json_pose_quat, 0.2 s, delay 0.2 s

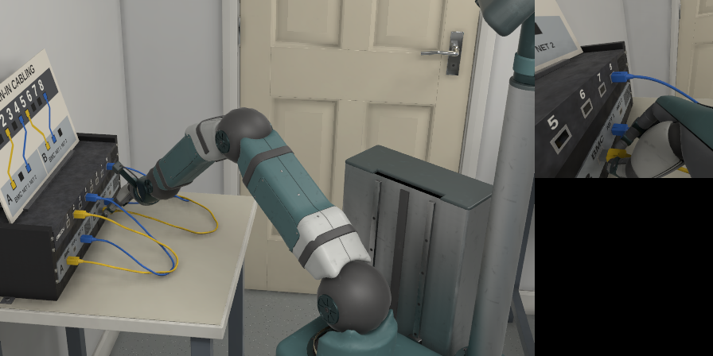R -28 -772 59, 46 -59 -67, -82 -56 -7, 3, tips 14 34 124, 16 59 125, 7 45 62. Base. Camera 920 618 949, -65 -61 -44, -69 72 1
{"arm": {"position": [-0.028, -0.772, 0.059], "rotation": [0.162, 0.801, -0.439, 0.374], "gripper": 0.003, "thumb": [0.014, 0.034, 0.124], "index": [0.016, 0.059, 0.125], "middle": [0.007, 0.045, 0.062]}, "base": [0.000, 0.000, 0.000]}

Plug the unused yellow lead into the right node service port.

{"arm": {"position": [-0.025, -0.774, 0.058], "rotation": [0.186, 0.811, -0.415, 0.368], "gripper": 0.000, "thumb": [0.018, 0.053, 0.117], "index": [0.019, 0.039, 0.117]}}
